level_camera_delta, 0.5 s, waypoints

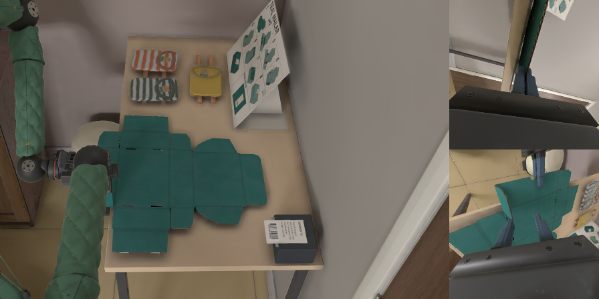R -231 1173 925, 3 88 48, -13 -47 87, 43. L -281 1296 1055, 100 3 6, 3 -100 5, 2. Camera 2097, 6 74 67, 100 -8 0

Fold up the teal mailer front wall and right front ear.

R605467448521481530538 L500467501489500504498
